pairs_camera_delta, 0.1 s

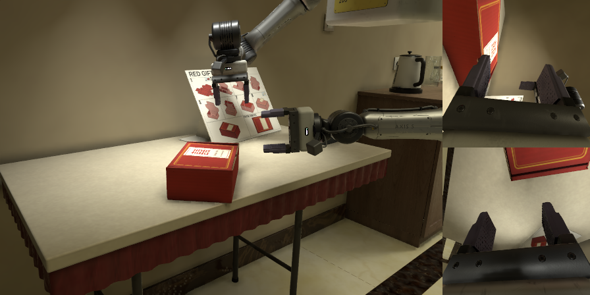R 31 -135 993, 10 96 26, -99 6 14, 70. L 107 -37 824, -99 6 13, -9 -96 -25, 70. Base. Camera 338, 1 -96 -27

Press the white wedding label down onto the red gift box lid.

done
